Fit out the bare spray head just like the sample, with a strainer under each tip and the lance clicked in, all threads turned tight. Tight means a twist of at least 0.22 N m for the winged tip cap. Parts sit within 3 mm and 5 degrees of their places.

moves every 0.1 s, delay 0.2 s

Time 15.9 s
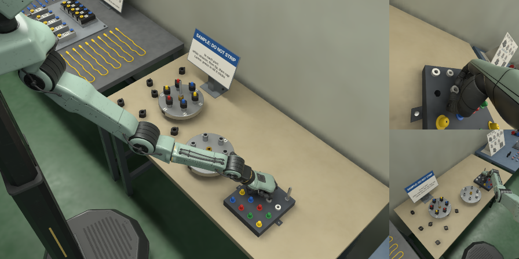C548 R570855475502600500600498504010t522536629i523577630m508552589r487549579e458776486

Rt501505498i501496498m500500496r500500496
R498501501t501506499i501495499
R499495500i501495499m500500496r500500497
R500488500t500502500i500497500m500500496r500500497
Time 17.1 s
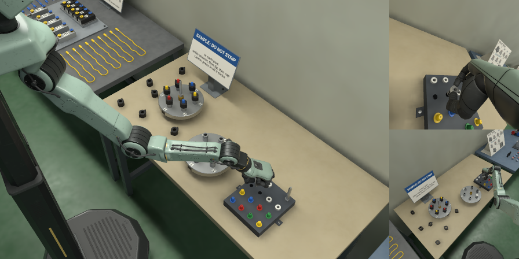C548 R565837479503600500600497504008t522537628i524574630m508554579r487550570e449785489

R461482524t500506498i501494498
R458485526
R456488528
R455493528
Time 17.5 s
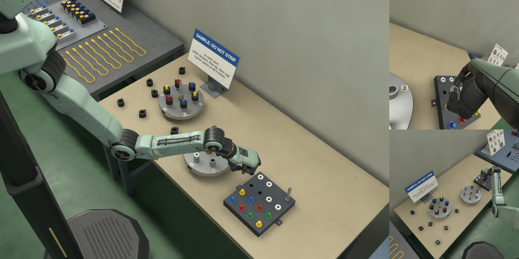C548 R550828488503600500600497503007t523537628i524573630m508554576r487551568e436795494

R455498527
R462505523
R472512517
R484515510
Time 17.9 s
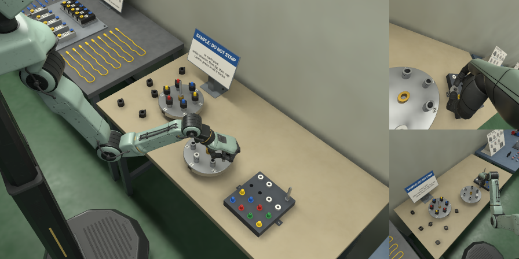C548 R531825500503600500600497503007t522537628i524573630m508554576r487551568e421803499

R494514504
R499510501
R500505500
hold
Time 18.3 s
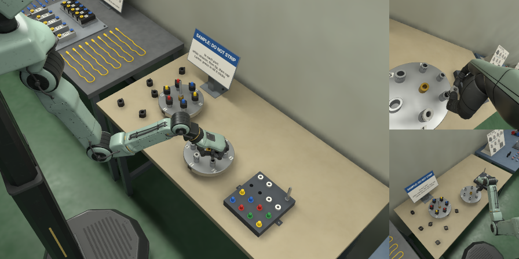C548 R523830505502600500600498504007t522537628i524573630m508554576r487551568e412806501

hold
hold
R500501500500500499500
R500502500499500497500
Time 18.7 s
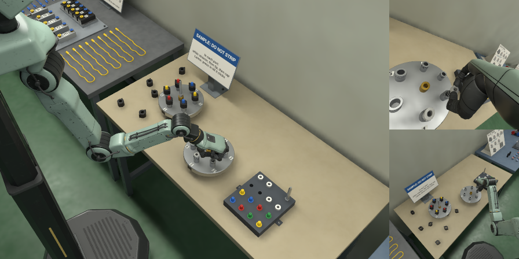C548 R523831506502600500600498504007t522537628i524573630m508554576r487551568e412806501

R500503500
R499503501
R500504500
R500504500
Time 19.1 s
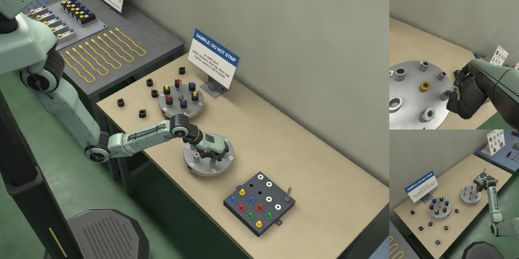C548 R523832505504600499600496504007t522537628i524573630m508554576r487551568e410807501

R500503500
hold
hold
hold
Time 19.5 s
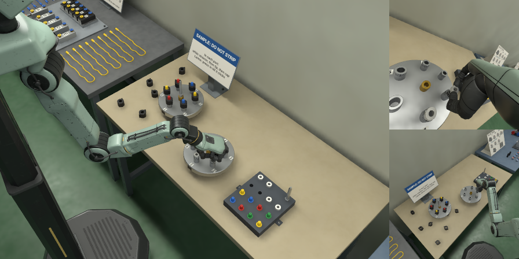C548 R523834506504600499600496504007t522537628i524573630m508554576r487551568e409807501

R500507500
R500514500
R500514500
R499510500t500504499i500495498
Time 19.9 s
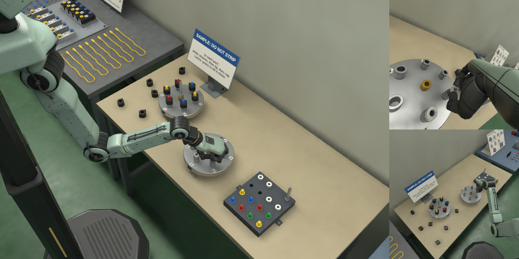C548 R523836506504600499600496504007t522537628i524573630m508554576r487551568e409807501

Rt500501500i500498499
R500501500t500499500i500501500
hold
Rt500499500i500501500
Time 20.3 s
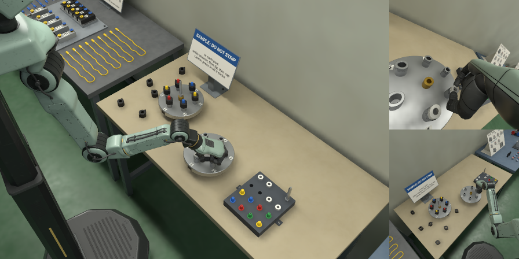C548 R523839506505600499600495504007t522537628i524574630m508554576r487551568e408807501

Rt500498500i500501500
Rt500496501i500503500
Rt500495501i500504500
Rt500497500m500499503r500499502
Rt500501500i499502500m500499507r500499506
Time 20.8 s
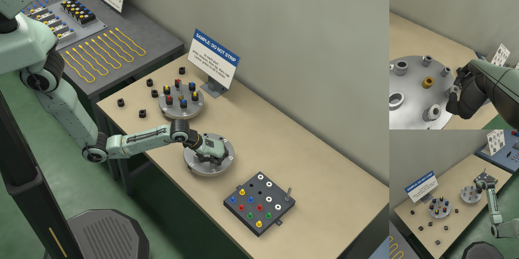C548 R523839506504600499600496504012t522534628i524577630m508554576r487551568e408807501

R500499500t500500501i499503500m500498509r500497508
R500494500t500499500m500499508r500498508
R501489499m500500506r500499506
R509485495500501500500t500499500m500501504
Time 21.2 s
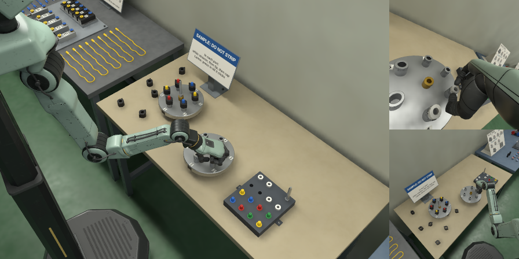C548 R523839506504600499600496504015t522532629i523580631m508552584r487549574e408807501

R518484489500503500500r500500502
R529490482500504501500
R537497477500504501500m500500501
R535502477500504501500
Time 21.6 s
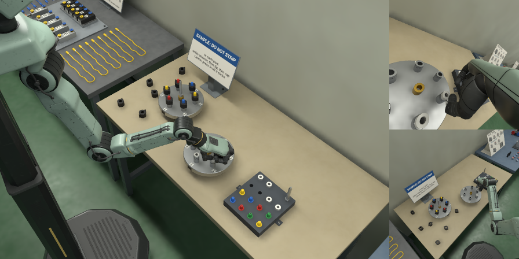C548 R528833502504600499600496501017t522531629i523581631m508552589r487548579e413806501

R529504481500503500500
R519504488500502500500
R511502493
R505501497500501499500
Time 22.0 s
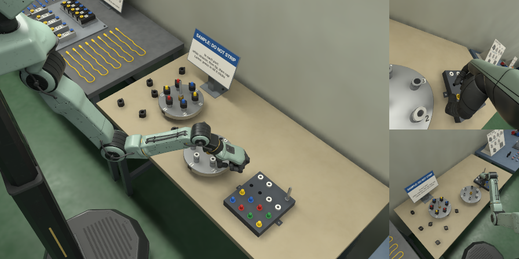C548 R542834492502600499600498496017t522531629i523582631m508552590r487548579e427800498

hold
hold
R500500500
B501500499
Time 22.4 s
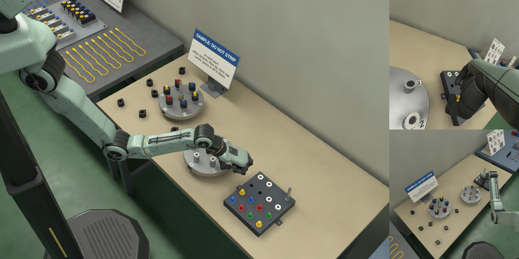C548 R544834491503600500600497495017t522531629i523582631m508552590r487548579e429799497

B508500493
B522500483
B535499472
R504503501 B542499466
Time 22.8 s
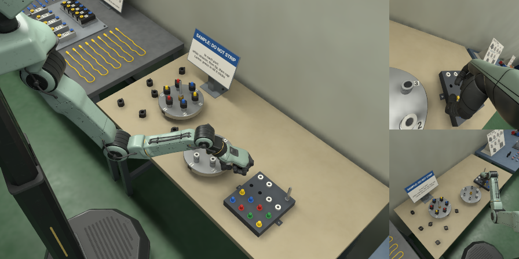C548 R546834490503600500600497493017t522531629i523582631m508552590r487548579e431799497

B542499467
B536499471
B524499479
R496498500
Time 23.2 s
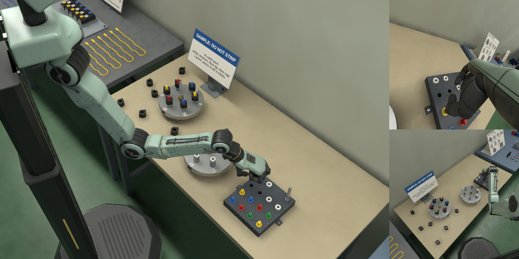C548 R562835480502600499599497484017t522531629i523582631m508552590r487548579e446799499

R497498500
hold
hold
hold
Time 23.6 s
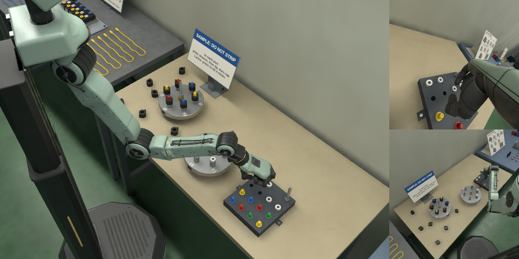C548 R564834477503600499598497481017t522531629i523582631m508552590r487548579e451799499

hold
hold
hold
R502500497
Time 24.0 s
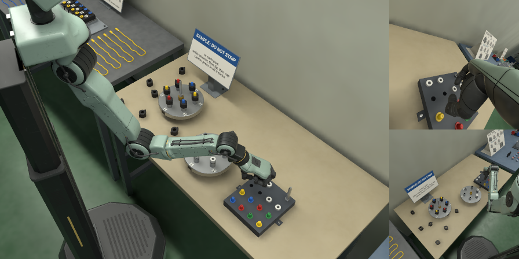C548 R565835477503600499598497481017t522531629i523582631m508552590r487548579e451799499

R508503494
R515507488500501500500
R521511483500502500500
R523518480500503501500
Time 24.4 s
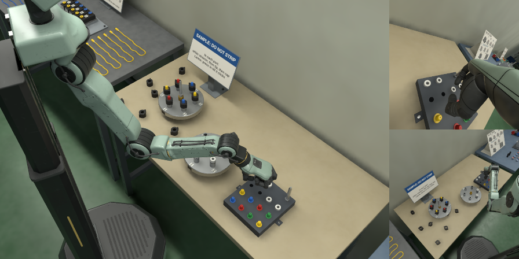C548 R567835475503600499598497481017t522531629i523582631m508552590r487548579e453798498

R523524480500504500500
R516526486500503499500
R508524493500502500500
R503518498
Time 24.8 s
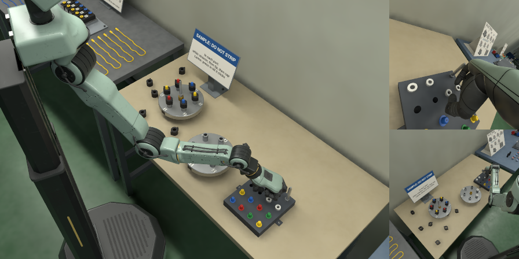C548 R576844467501600500597499476017t522531629i523582631m508552590r487548579e462793494

R501511500
R499506500
R499502500
hold
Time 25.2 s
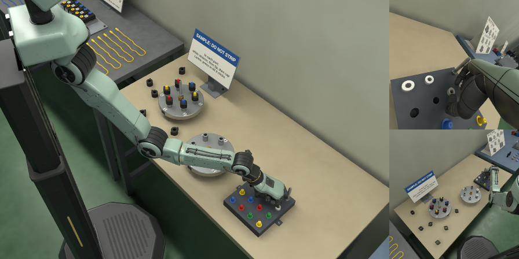C548 R577851466501600500597499475017t522531629i523582631m508552590r487548579e464791493

hold
R500506500500500499500
R500512500t500502500i500498500
R500511500t500505500i500495500
R501506500i501495500
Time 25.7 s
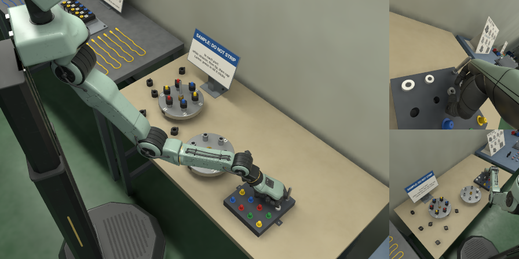C548 R577853466502600500597498475017t522531629i523582631m508552590r487548579e464791493

Ri501495500
Rt500502500i500495500
Ri500495500
Rt500498500i500499500
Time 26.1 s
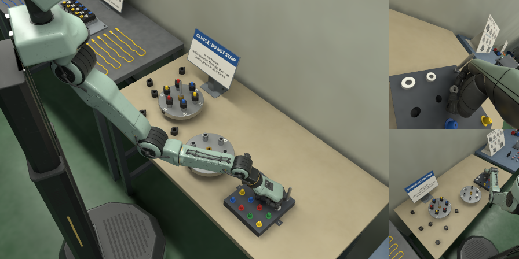C548 R578855465502600500597498475010t522535629i524576630m508552590r487548579e464791493

Rt500500499i500498499m500500498r500500499
R499501501t501503498i501496498m500499496r500500496
R499496501t501505498
R500489500t501506498i501495498m500500496r500500496
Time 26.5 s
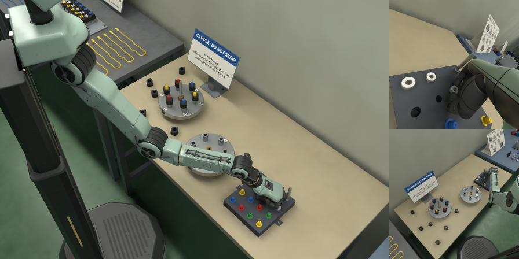C548 R578855465502600500597498475009t522535629i524574630m508552589r487548579e464791493

R500479500i501494498m500500496r500500497
R499471502m500500496r500500497
R493466509t501505498m500500496r500501497
R485464517m500500496r500501497
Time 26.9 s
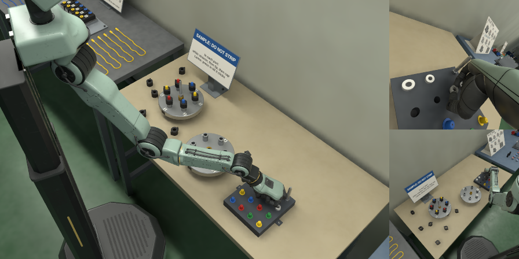C548 R577851466502600500597498475006t522537628i524573630m508552584r487549574e463791493

R478467526m500500496r500501497
R473472533
R469478537m500501498r500501497
R468483537
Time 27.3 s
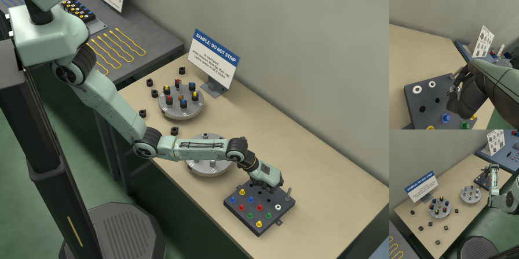C548 R572836473503600499597497475006t522537628i524573630m508552579r487550571e458796497

R468486538
R467488540m500502499r500501499
R466491540
R466494540
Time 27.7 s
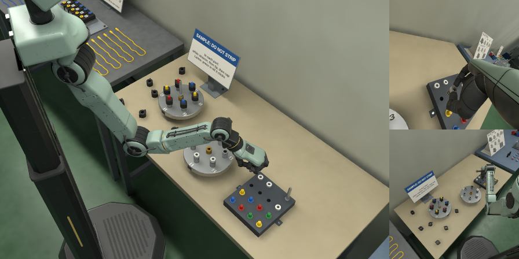C548 R558827490503600499597497475006t522537628i524573630m508553577r487551568e446802504

R467499540
R469503537
R476509529
R485514519501499501500
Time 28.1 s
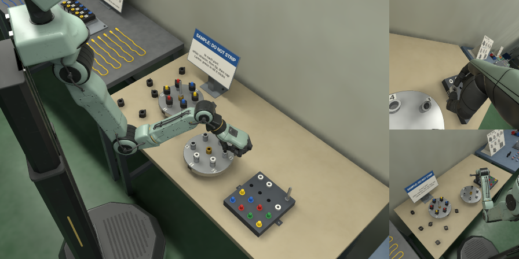C548 R544824508503600499597497475007t522537628i524573630m508554576r487551567e435806510

R493515509
R498512503
R500506500
hold
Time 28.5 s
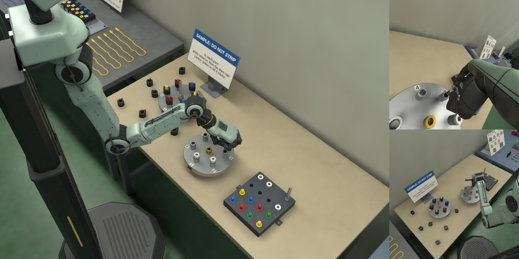C548 R536829517502600500597498476007t523537628i524573630m508554576r487551567e427808512

hold
hold
R500501500
R500502500
R500503500
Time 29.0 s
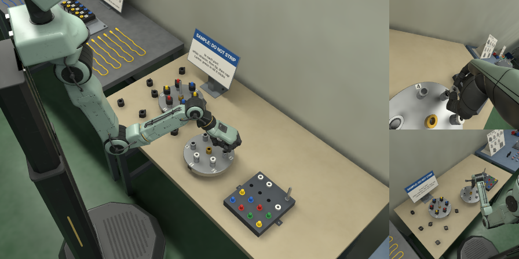C548 R536831517502600500597498476007t523537628i524573630m508554576r487551567e426808512

R500504500
R499504500
R499504500
R500503500
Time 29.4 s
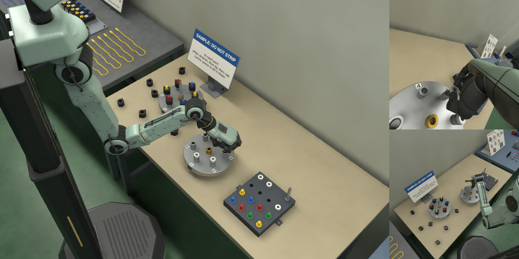C548 R536832517502600500597498476007t523537628i524573630m508554576r487551567e426808512

R500502500
hold
hold
hold
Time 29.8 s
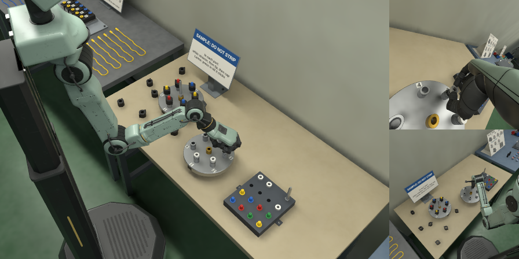C548 R536834517502600500597498476007t523537628i524573630m508554576r487551567e425808512

R500507500
R500514500
R500513500
R500509500t500503499i500495498
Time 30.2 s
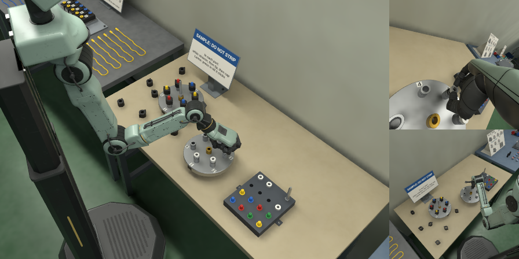C548 R536836517502600500597498476007t523537628i524573630m508554576r487551567e425809512

R499505500t500501500i500498500
Rt500499500i500501500
hold
R500501500t500499500
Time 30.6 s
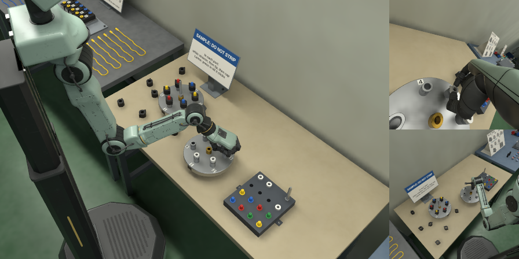C548 R536839517502600500597498476008t522537628i524573630m508554576r487551567e423809511

Rt500499500i500501500
Rt500496500i500503500
Ri500504500
Rm500500501r500500501
Rt500500501i499502500m500499506r500498506
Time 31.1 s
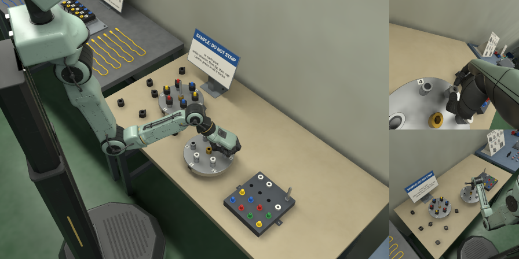C548 R536839517502600500597498476011t522535628i524576630m508554576r487551567e423809511

R500499500t500499500i499503500m500500507r500497508
R500494500t500499500m500500507r500497508
R502489499t500499500m500500506r500499506
R508485491i500501500m500499505r500500504
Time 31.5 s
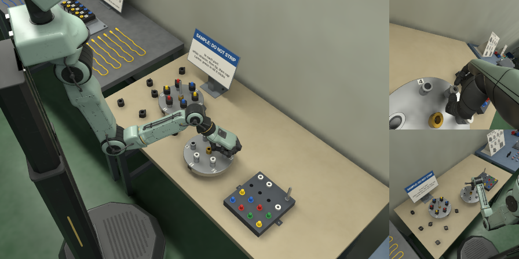C548 R536839517502600500597498476015t522532629i523579630m508554581r487549572e423809511

R516484481m500499505
R525488471500501500500r500500502
R532493463500502500500
R535497460500502500500
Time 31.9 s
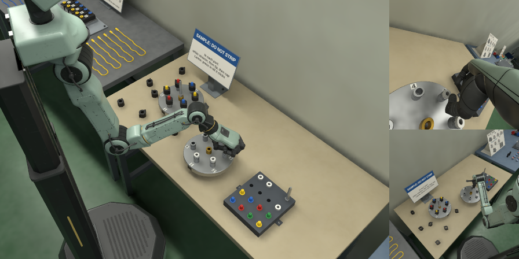C548 R539833513502600500597498476017t522531629i523581630m508553588r487548579e428808511

R535500459499502500500
R534503460499502500500
R534505460499502499500
R534508460500502499500
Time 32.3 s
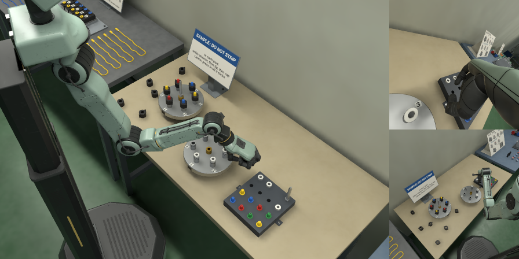C548 R554832495501600500596499473017t522531629i523581630m508553590r487548580e442804506

R534510460500502499500
R534512460499502499500
R533514461499502499500
R529516466
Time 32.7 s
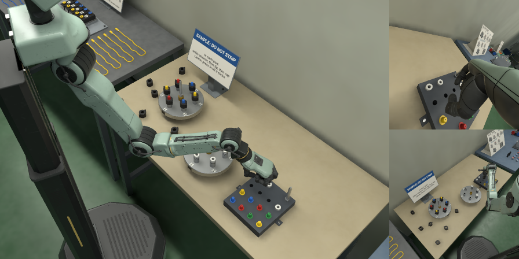C548 R569835477501600500596499471017t522531629i523581630m508553590r487548580e456797499

R526518471499502498500
R520521477
R513523485
R507520492
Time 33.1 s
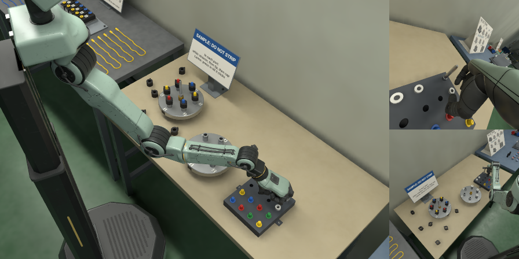C548 R581842461501600500595499468017t522531629i523581630m508553590r487548580e469787491

R502515498
R500509501
hold
hold
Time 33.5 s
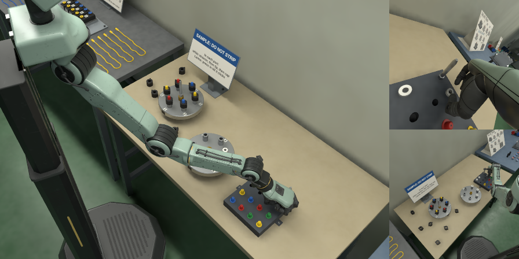C548 R585851456501600500595499468017t522531629i523581630m508553590r487548580e473782488

hold
hold
R500501501
R500507501
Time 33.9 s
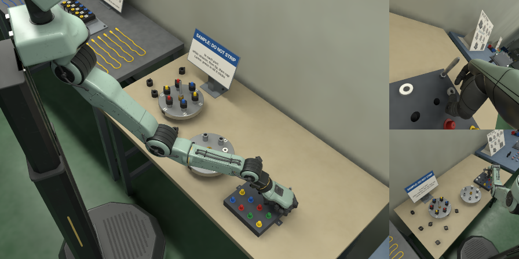C548 R585852456502600499595498468017t522531629i523581630m508553590r487548580e473783488

R500512501t500502500i500498500
R500510500t500505500i500495500
R501506500
Ri500495500
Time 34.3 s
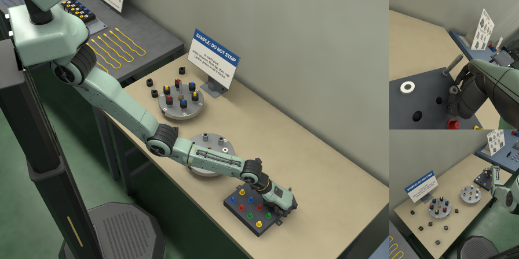C548 R585855457502600499595498468016t522532629i523581630m508553590r487548580e474782488

Ri500496500
Rt500496500i500496500
Rt500498500i500499500
Rt500501499i500498499m500500498r500501498
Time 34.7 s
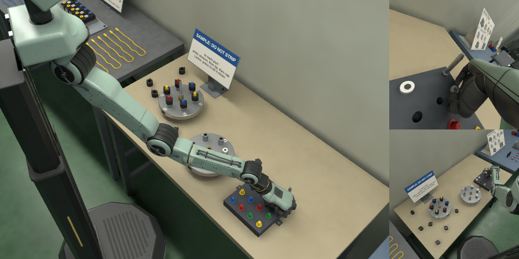C548 R586856456502600499595498468009t522536629i524575630m508553590r487548580e474781488

R499501501t501506498i501496498m500499496r500500496
R499496501t501506498i501495498
R499489500t501505499m500500496r500500496
R500478500i501495498m500500496r500500497
